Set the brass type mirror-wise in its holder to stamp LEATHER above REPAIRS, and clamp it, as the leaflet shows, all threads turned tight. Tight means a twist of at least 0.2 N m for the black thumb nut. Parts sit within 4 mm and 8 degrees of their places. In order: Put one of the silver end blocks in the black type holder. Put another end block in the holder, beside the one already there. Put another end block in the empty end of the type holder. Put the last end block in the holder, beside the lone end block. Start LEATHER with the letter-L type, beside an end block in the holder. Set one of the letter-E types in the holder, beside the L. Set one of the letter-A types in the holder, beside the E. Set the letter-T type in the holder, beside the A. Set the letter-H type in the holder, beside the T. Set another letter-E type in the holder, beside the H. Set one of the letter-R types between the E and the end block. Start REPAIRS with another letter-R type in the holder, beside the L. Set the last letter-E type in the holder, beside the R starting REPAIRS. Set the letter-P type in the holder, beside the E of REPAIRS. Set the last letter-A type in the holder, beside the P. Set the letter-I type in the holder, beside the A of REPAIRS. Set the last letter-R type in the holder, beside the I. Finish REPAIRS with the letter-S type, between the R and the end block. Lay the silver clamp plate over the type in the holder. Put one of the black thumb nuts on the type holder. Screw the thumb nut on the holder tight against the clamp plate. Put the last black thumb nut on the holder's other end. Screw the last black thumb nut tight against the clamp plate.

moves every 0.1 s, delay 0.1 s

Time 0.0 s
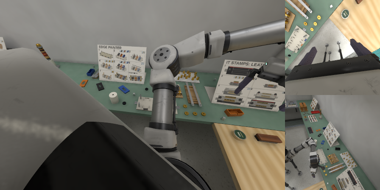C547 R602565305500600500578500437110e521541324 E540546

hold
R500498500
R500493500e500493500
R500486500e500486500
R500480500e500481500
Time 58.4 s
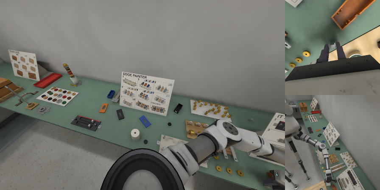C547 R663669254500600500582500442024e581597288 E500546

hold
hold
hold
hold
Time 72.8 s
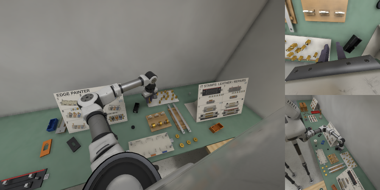C546 R514649373500600500417500445024e443589318 E476546

B531462461
B529465463
B525469468
B521475474
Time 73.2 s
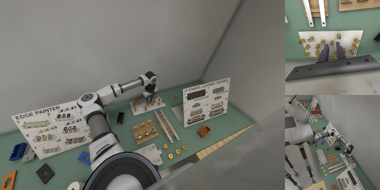C547 R514649373500600500417500445024e443589317 E476546

B515482481
B509490489
hold
hold
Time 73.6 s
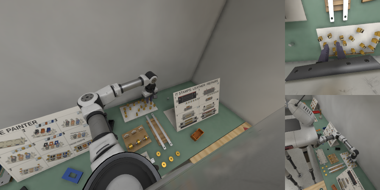C547 R514649373500600500417500445024e443589317 E476546

hold
hold
hold
R515502508500502500500
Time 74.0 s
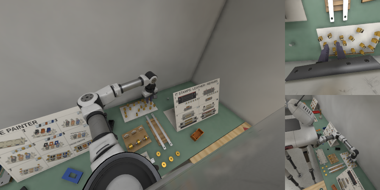C547 R514649373500600500417500445024e443589318 E476546

R531504516499504500500
R544507522499507500500
R551507525500510500500
R555506527501512500500
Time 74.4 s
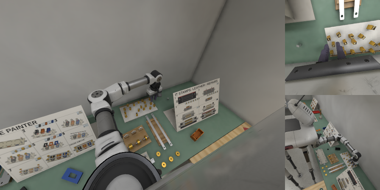C547 R525651379500600499413500450024e454589325 E476546

R555505527501512500500
R553506527501511500500
R549508525501509500500
R537512518501507500500
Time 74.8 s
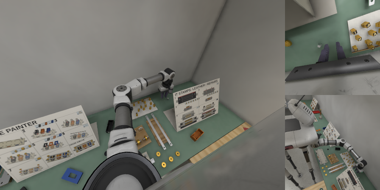C547 R549653391500600499406499466024e481589333 E476546

R523513512501505500500
R510509506
R503503502
hold
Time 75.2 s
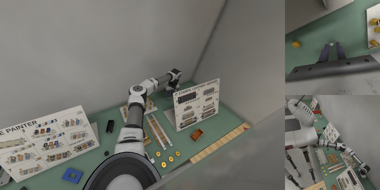C547 R560658397499600499404499473024e496591335 E476546

hold
hold
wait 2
R501503504500510499500
R501507508500520499500
